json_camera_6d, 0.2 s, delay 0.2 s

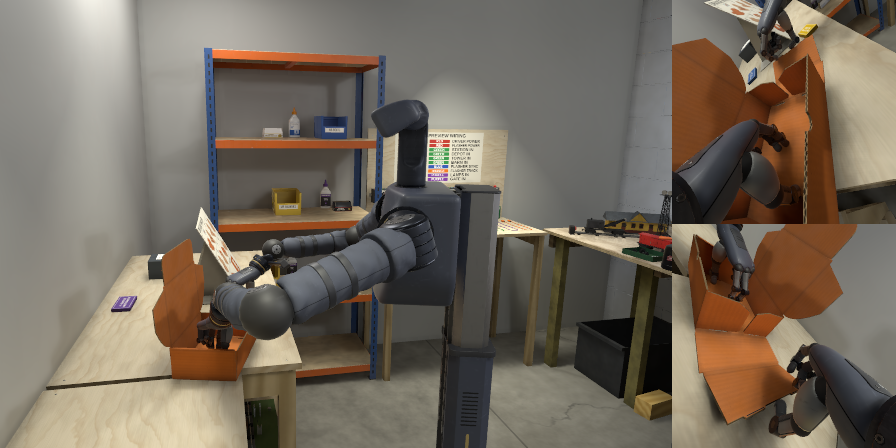R -314 263 1559, -22 97 1, -71 -15 -69, 26, tips 15 18 106, 16 76 107, 6 43 74, -10 40 66, -21 39 59. L -301 339 1280, -10 98 18, 46 21 -87, 58, tips 13 -9 124, 24 -82 126, 6 -82 126, -10 -40 67, -21 -39 60. Base. Camera 607, 1 -98 -20
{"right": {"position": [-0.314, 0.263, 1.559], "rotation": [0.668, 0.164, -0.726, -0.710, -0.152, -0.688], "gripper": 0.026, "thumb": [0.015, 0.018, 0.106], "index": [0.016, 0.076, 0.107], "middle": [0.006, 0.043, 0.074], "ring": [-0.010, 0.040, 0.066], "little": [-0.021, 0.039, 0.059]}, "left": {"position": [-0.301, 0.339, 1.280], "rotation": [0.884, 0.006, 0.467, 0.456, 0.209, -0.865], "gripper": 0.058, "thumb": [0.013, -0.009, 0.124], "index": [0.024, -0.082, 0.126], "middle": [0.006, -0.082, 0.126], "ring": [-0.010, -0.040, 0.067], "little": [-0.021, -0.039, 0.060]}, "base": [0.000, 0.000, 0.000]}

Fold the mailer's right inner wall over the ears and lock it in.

{"right": {"position": [-0.315, 0.248, 1.536], "rotation": [0.669, 0.159, -0.726, -0.679, -0.268, -0.684], "gripper": 0.025, "thumb": [0.022, 0.019, 0.105], "index": [0.016, 0.076, 0.107], "middle": [0.007, 0.043, 0.074], "ring": [-0.010, 0.040, 0.066], "little": [-0.021, 0.039, 0.060]}, "left": {"position": [-0.300, 0.355, 1.282], "rotation": [0.884, -0.003, 0.468, 0.456, 0.234, -0.859], "gripper": 0.042, "thumb": [0.022, -0.019, 0.124], "index": [0.024, -0.082, 0.126], "middle": [0.006, -0.082, 0.126], "ring": [-0.010, -0.040, 0.067], "little": [-0.021, -0.039, 0.060]}, "base": [0.000, 0.000, 0.000]}
